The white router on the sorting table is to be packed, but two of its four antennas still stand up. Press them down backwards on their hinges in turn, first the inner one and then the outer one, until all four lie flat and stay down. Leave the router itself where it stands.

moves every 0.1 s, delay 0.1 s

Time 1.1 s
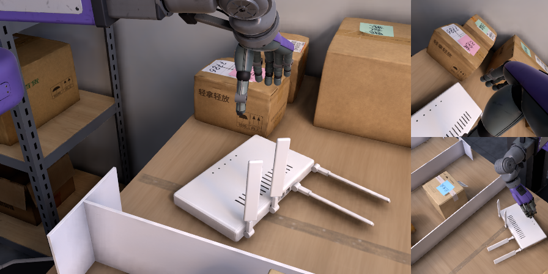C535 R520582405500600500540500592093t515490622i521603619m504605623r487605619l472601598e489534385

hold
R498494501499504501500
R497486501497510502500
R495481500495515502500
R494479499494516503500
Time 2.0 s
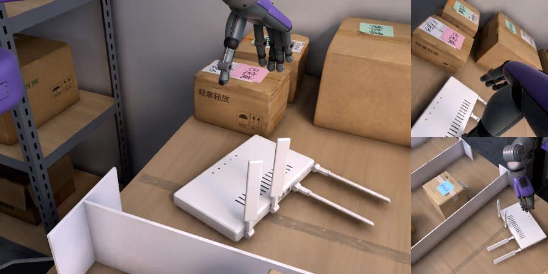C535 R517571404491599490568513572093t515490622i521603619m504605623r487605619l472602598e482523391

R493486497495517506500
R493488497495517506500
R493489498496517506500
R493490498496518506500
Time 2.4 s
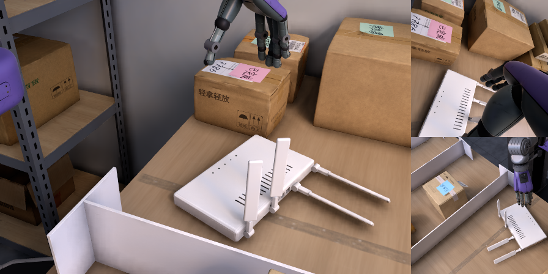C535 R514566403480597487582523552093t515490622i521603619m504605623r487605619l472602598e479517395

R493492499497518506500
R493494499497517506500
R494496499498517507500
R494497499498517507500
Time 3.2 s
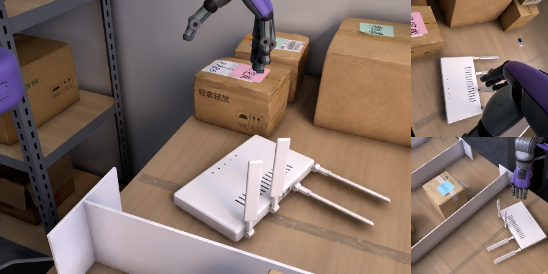C535 R508562402458591498591542505093t515490622i521603619m504605623r487605619l472602598e479512400

R495504500500517507500
R496505500501518507500
R497506501501517507500
R498507501501517507500
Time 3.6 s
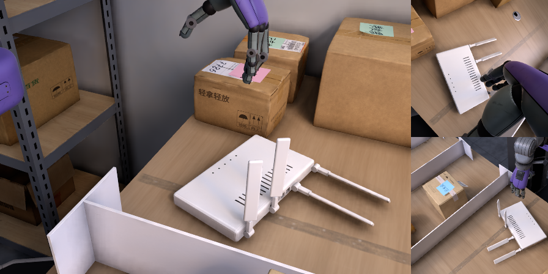C535 R506564402450586510584551483093t515490622i521603619m504605623r487605619l472602598e482513401

R499508502502517506500
R500510502502518506500
R501511502503518506500
R502511503503517506500
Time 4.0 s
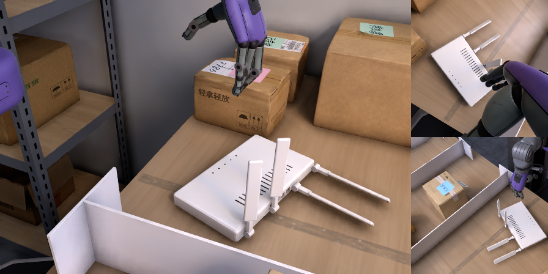C535 R505568403447581526572559464093t515490622i521603619m504605623r487605619l472602598e485516400

R503511503503516506500
R504510503503515505500
R503506502503510503500
R501503502
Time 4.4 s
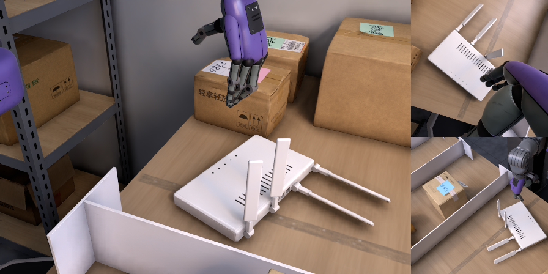C535 R507572405448575542558566453093t515490622i521603619m504605623r487605619l472602598e489520398

R500500501500501500500
hold
hold
hold
hold
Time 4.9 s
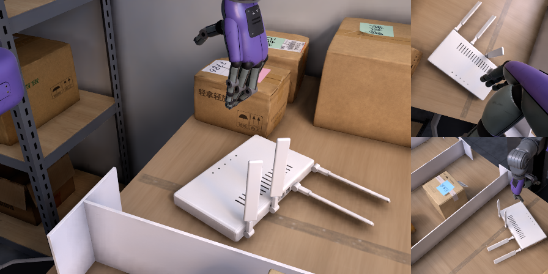C535 R507572405449574543557567452093t515490622i521603619m504605623r487605619l472602598e490521397

R499499501
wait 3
Rt507504501i500503499m500501500
Rt534523501i501509496m500510498r500504498
Rt556553489i503523487m500522492r498514493l497504497
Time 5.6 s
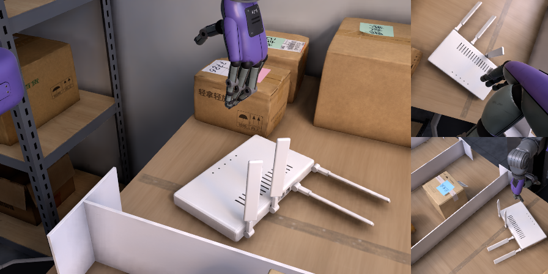C535 R507572405449574543557567452093t520493623i521605618m504606623r487606619l472602598e490520397

Rt550577469i505529479m500531486r497523486l494509493
Rt513585455i504525479m501533477r496528479l491515487
Rt486562463l492514485
Rt479533481
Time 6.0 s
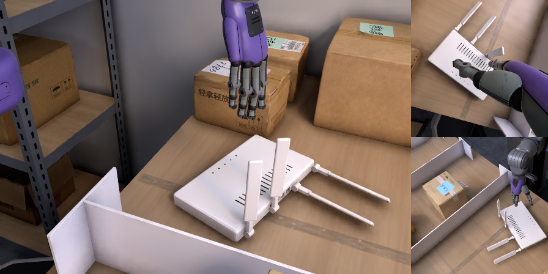C535 R507572405449574543557567452043t577582586i526637596m504644604r484634601l464614589e490520397

Rt489510495m500503496r499504495l498503496
Rt492504499i500501499r499503496l499501499
R500505501t495503499
R501513501
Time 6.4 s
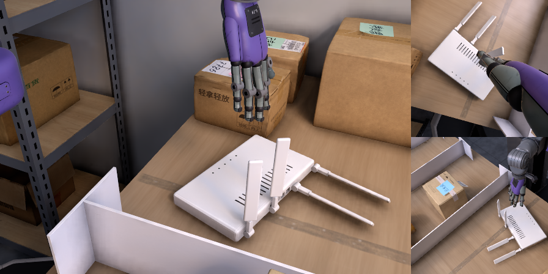C535 R507572405449574543557567452027t558602575i526640593m505649597r482641594l460620581e490520397

R503521500
R507526497l500501499
R511521493t501500500
R516511488
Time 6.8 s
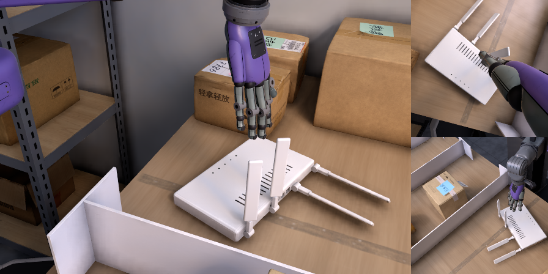C535 R509581405448574543556567452026t556604574i526640593m505649597r482641593l460621581e491527397

R517503486t499500500
R517500485t497501500
R518500484
R522502482t499501500
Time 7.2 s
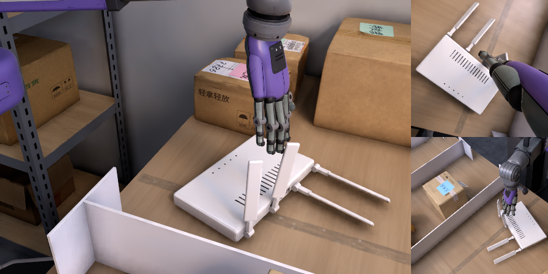C535 R516583399448574543556567452026t555604574i526640593m505649597r482641593l460621580e498529392

R524506480
R526510479
R526515478
R524520479t501500500
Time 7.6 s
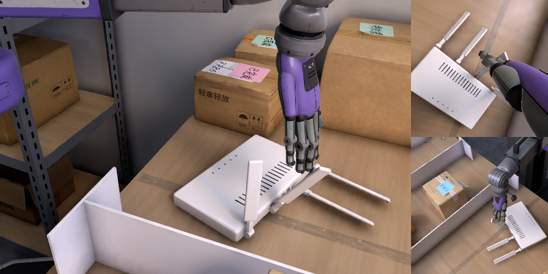C535 R527586390448574543556567452026t556604574i526640593m505649597r482641593l460621580e508531385

R522524482t499500500
R519526484
R516527486
R512528489
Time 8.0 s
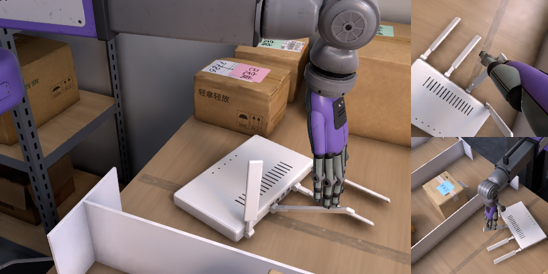C535 R536597382448574543556567452026t555604574i526640593m505649597r482641593l460621580e518539378

R509526493
R506523495
R504518497
R502515498
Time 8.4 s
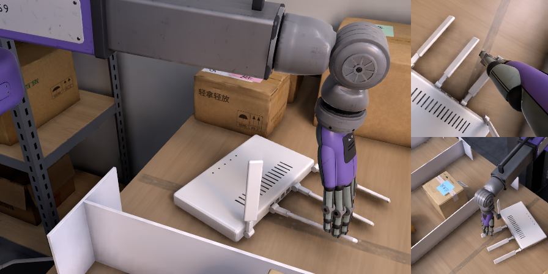C535 R539607379448574543556567452026t555604574i526640593m505649597r482641593l460621580e523549374

R501512499
R500509500
R500506501
Rm500501499
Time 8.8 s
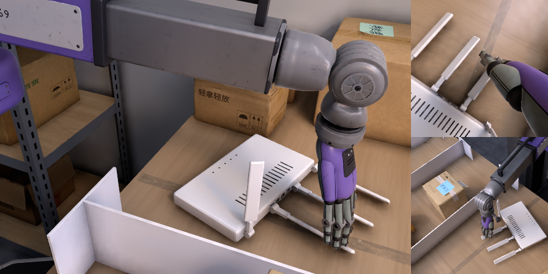C535 R540612378449574543557567452026t555604574i526640593m505649597r482641593l460621580e524553374

hold
Rm500501500
hold
R499497501m500499501
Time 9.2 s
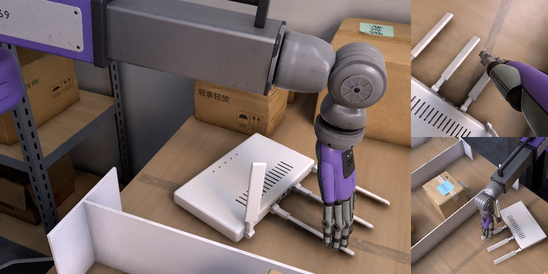C535 R540613379449574543557567452027t555604574i526640593m504650597r482641593l460621580e523554374

R498489502
R496479503
R492467507
R487456510m500501500
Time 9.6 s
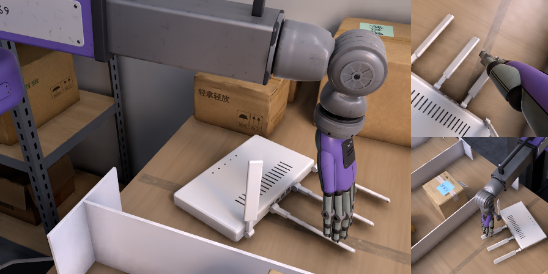C535 R539607379449574543557567452026t555604574i526640593m504649597r482641593l460621580e523551374

R482451513
R478449515
R473452517
R468456517m500501499
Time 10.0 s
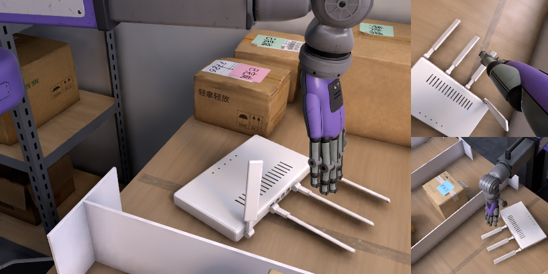C535 R530585385449575543557566452026t555604574i526640593m504650597r482641593l460621580e513530381

R462461516m500500499
R457467515m500499500
R450477513m500499500
R448490510
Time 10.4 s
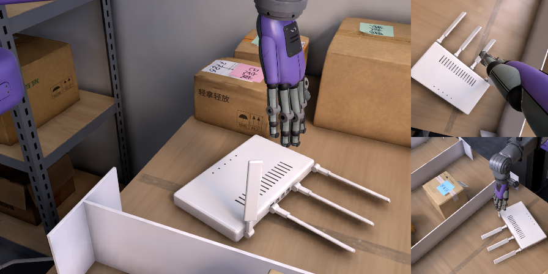C535 R515572391450575543557566451026t555604574i526640593m504649597r482641593l460621580e501521385

R451505505
R460516501m500500501
R473519498
R485515498m500501500
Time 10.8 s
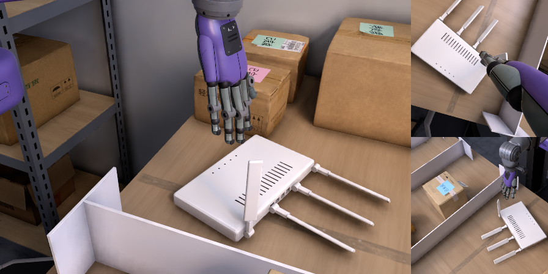C535 R497575392449575543557567452026t555604574i526640593m504649597r482641593l460621580e482522387

R494508499
hold
hold
hold
R503508498
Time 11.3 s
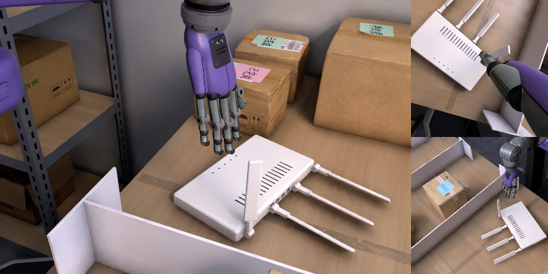C535 R495578392449574543557567452027t555604574i526640593m504650597r482641593l460621580e478525387

R507515495
R512513490
R516508487
R518503485
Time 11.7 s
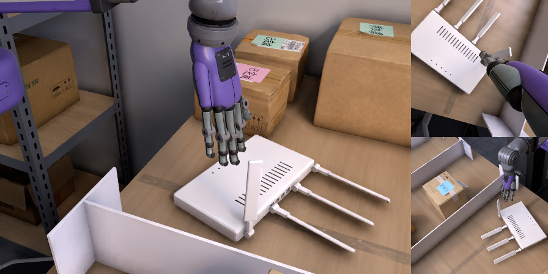C535 R497582390448574543556567452027t555604574i526640593m504650597r482641593l460621580e481529385

R518500485
R519500484
R521503483
R525507480
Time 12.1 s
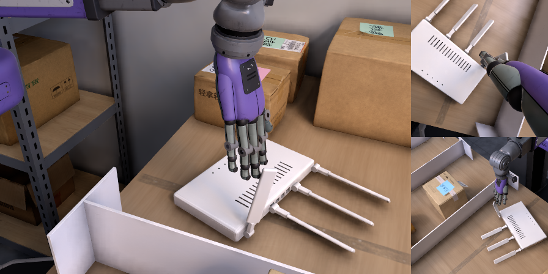C535 R505583383448574543557567452027t555604574i526640593m504650597r482641593l460621580e489529379

R526511478
R526516478
R524520480
R522524482
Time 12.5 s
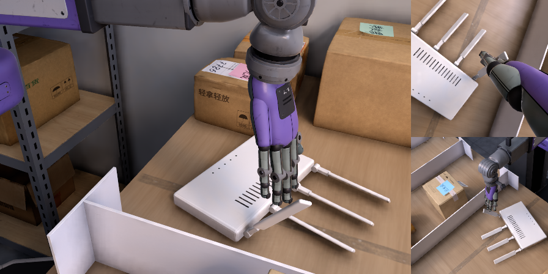C535 R517589373448574543556568452027t555604574i526640593m504650597r482641593l460621580e503535369

R520527484
R516528487
R512527490
R508524493
